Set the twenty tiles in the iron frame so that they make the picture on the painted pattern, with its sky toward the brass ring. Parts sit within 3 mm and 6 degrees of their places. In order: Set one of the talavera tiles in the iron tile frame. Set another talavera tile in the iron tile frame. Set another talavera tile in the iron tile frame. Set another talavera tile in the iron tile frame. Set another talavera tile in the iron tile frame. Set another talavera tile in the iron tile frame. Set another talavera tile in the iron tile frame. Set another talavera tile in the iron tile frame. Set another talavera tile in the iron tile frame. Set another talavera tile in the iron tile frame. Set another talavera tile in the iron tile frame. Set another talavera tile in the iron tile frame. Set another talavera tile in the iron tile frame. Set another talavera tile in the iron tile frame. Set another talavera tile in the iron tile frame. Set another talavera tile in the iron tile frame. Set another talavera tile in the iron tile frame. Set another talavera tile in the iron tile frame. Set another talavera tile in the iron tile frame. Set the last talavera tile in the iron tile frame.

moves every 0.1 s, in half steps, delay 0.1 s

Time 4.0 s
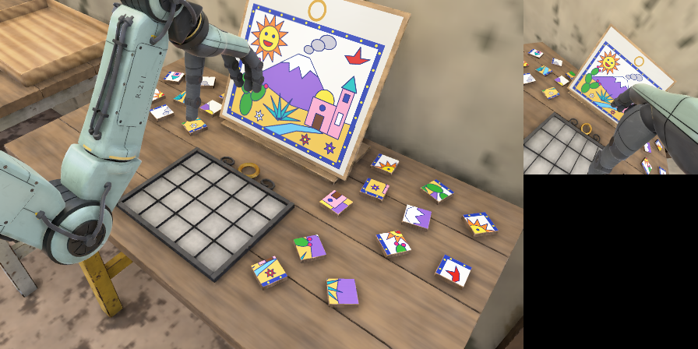C543 R482607417500600500562500578115t519487648i527625649m505626650r484626645e432615348

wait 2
Ri501500500m501500500r500488501
Ri502500500m502500500r500451492
Ri503500500m502500500r502431465
Rm502500500r503443438
Rr504475447
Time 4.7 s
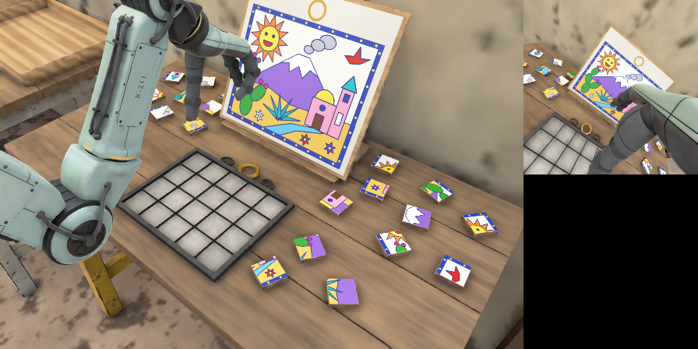C543 R482607417500600500562500578115t519487648i530625649m507626650r484561622e432615348

hold
Rr500500492
Ri500499500
R504506496500498500500t500504501i500494501m500496500
R510516488500492500500t500507501i500491501m500493500
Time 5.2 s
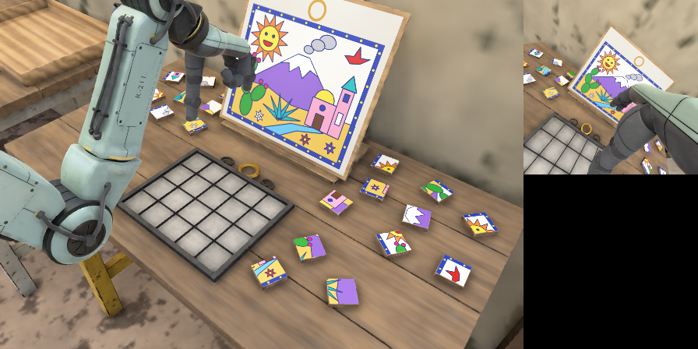C543 R482607417500600500562500578115t519487648i530624649m508626650r487548580e432615348

R521530476500486500500t500509501i500489500m500490500
R531544466500482500500t500510500i500490500m500490500
R542556457500476500500t500510500i500490500m500490500
R548564448500470500500t500510500i500490500m500490500
R552568444500468500500t500510500i500496500m500489500
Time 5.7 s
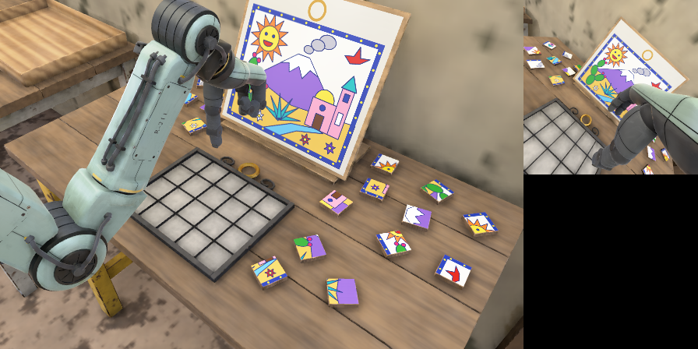C543 R490618408500600500547500588086t520502649i530606650m508610650r487548580e432618340

R554568443500468500500t500505500i500496500m500495500
R555568442500468500500t500504500i500497500m500495500
R557566440501466499500t500499500i501500500m500499500
R557564440501466499500t500508500i500497500m500495500r500500498
R558562439500466500500t500501500i500499500m500499500r499500500
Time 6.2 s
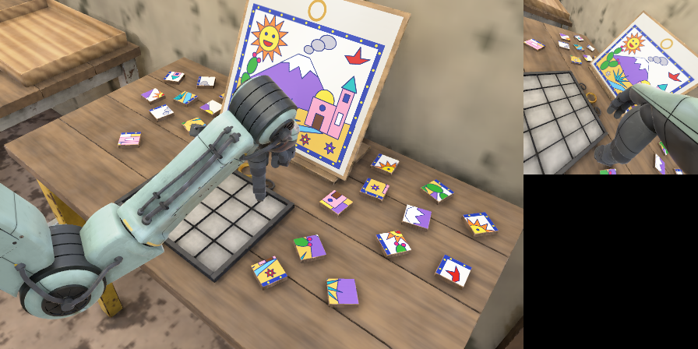C543 R506637392500600500516500599072t520510649i531601650m508601650r487548580e436619330

R560558438500464500500t500503500i500498500m500498500r500500501
R561556436499464499500t500499500m500501500r500500501
R555548445499468499500
R546538458499474499500
R531528475499482499500
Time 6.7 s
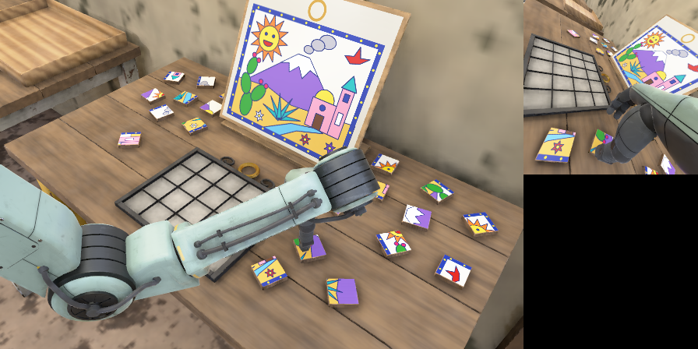C543 R521652376500600501484499599067t520513649i531599650m508600650r487548580e449614326

R517520489499490499500i500501500
R510514502
R505512506
R500508506
R500502503500500500500
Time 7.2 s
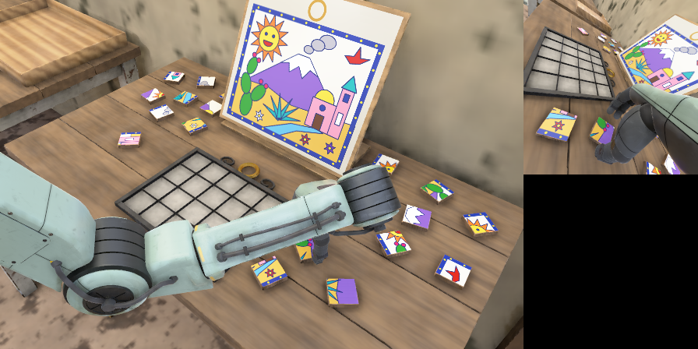C543 R525657374500600500477500597068t520513649i531600650m508600650r487548580e455611326

hold
hold
R500502500
R503512500
R504520502
R504522502
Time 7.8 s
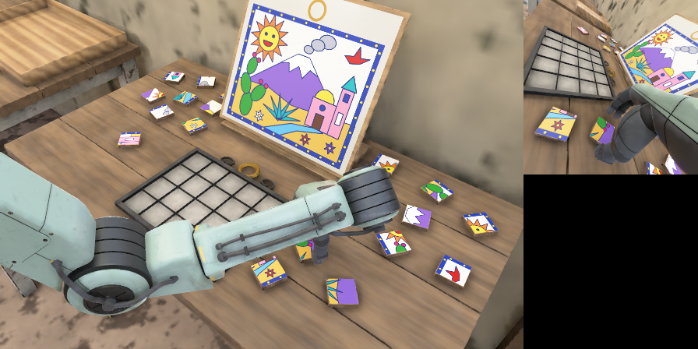C543 R526659375500600500477500597068t520513649i531600650m508600650r487548580e455611326

R501520501
R500518500
R499514499
hold
R500502500
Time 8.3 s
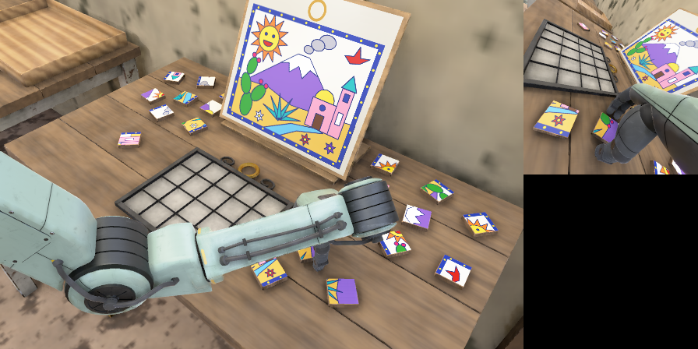C543 R526664375500600500477500597068t520513649i531600650m508600650r487548580e455611326

hold
hold
R500502500
R500504500
R500504500
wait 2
Rt500503500i500497500m500497500
Rt500507500i500493500m500493500
Rt500510500i500490500m500490500
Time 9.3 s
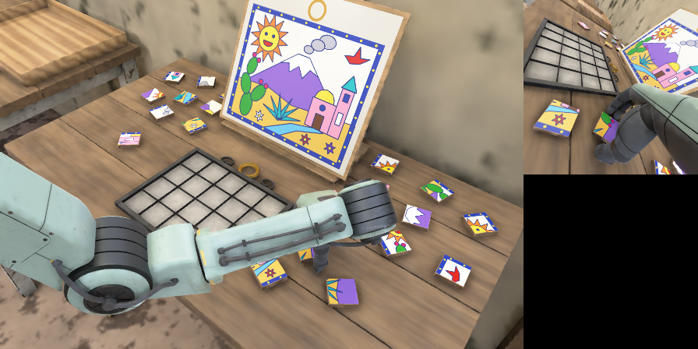C543 R526664375500600500477500597068t520513649i531600650m508600650r487548580e455611326

Rt500512500i500489500m500489500
Rt500511500i500493500m500495500
Rt500509500i500494500m500495500
R499504501500498500500t500502499i500498499m500499499
Rt500506499i499496499m500496499r500500497
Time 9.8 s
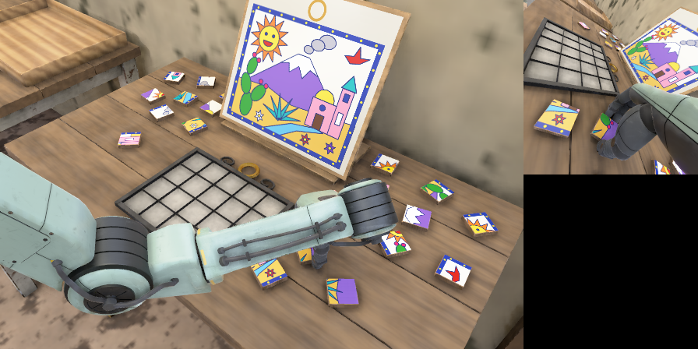C543 R526664375500600500477500597049t520521649i531589650m508589650r487548580e455611326

Rt500512498i499494499m500495499r500500496
Rm500495499
Rt501514498i499492499m500493499r500500496
Rt501514498m500493498
Rr500500497
